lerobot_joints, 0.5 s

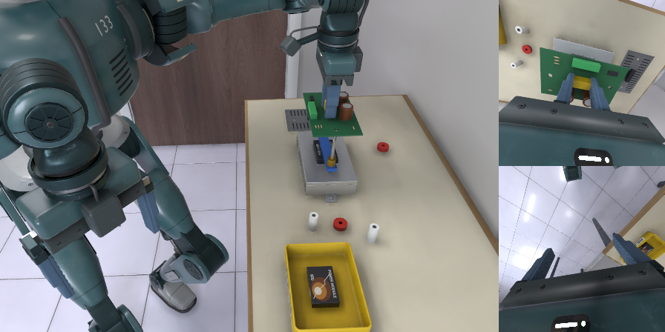R joints 108 42 -90 114 -73 95 -108, 391 -144 946, 0 0 -100, 0 100 0, 110. L joints 84 71 -68 115 95 -106 87, 390 331 916, 1 0 -100, -68 73 0, 29. Torso joints 269. Base. Camera 710 -232 1325, -52 54 -66, 74 67 -3
{"right_j1.pos": 108.3, "right_j2.pos": 42.3, "right_j3.pos": -90.4, "right_j4.pos": 113.6, "right_j5.pos": -72.7, "right_j6.pos": 95.2, "right_j7.pos": -107.9, "right_grip.pos": 100, "left_j1.pos": 84.2, "left_j2.pos": 71.1, "left_j3.pos": -67.6, "left_j4.pos": 114.6, "left_j5.pos": 95.3, "left_j6.pos": -105.9, "left_j7.pos": 86.8, "left_grip.pos": 26, "t1.pos": 268.5, "forward.pos": 0.0, "left.pos": 0.0, "turn_left.pos": 0.0}

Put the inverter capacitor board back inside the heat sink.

{"right_j1.pos": 108.3, "right_j2.pos": 42.3, "right_j3.pos": -90.4, "right_j4.pos": 113.6, "right_j5.pos": -72.7, "right_j6.pos": 95.2, "right_j7.pos": -107.9, "right_grip.pos": 100, "left_j1.pos": 85.2, "left_j2.pos": 72.0, "left_j3.pos": -71.4, "left_j4.pos": 115.2, "left_j5.pos": 94.6, "left_j6.pos": -103.0, "left_j7.pos": 86.4, "left_grip.pos": 18, "t1.pos": 268.5, "forward.pos": 0.0, "left.pos": 0.0, "turn_left.pos": 0.0}
